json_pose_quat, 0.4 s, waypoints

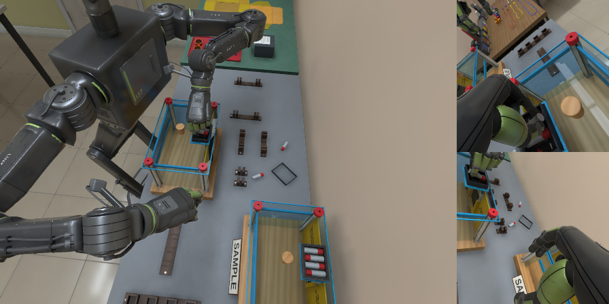R 392 -325 311, 4 9 -100, 42 90 9, 64, tips 15 7 124, 23 86 125, 7 86 125, -10 40 66, -21 39 60. L 275 -25 236, -2 0 -100, -29 96 0, 2, tips 15 -35 124, 16 -58 125, 7 -45 63, -10 -43 56, -22 -42 51. Base. Camera 565 -474 892, -19 52 -83, 92 38 3
{"right": {"position": [0.392, -0.325, 0.311], "rotation": [0.008, 0.217, 0.975, 0.046], "gripper": 0.064, "thumb": [0.015, 0.007, 0.124], "index": [0.023, 0.086, 0.125], "middle": [0.007, 0.086, 0.125], "ring": [-0.010, 0.040, 0.066], "little": [-0.021, 0.039, 0.060]}, "left": {"position": [0.275, -0.025, 0.236], "rotation": [0.008, 0.147, -0.989, -0.001], "gripper": 0.002, "thumb": [0.015, -0.035, 0.124], "index": [0.016, -0.058, 0.125], "middle": [0.007, -0.045, 0.063], "ring": [-0.010, -0.043, 0.056], "little": [-0.022, -0.042, 0.051]}, "base": [0.000, 0.000, 0.000]}

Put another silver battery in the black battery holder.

{"right": {"position": [0.391, -0.325, 0.311], "index": [0.023, 0.087, 0.125], "middle": [0.007, 0.087, 0.125]}, "left": {"position": [0.281, -0.023, 0.229], "gripper": 0.001, "thumb": [0.016, -0.048, 0.120], "index": [0.018, -0.046, 0.121], "ring": [-0.010, -0.042, 0.056]}}
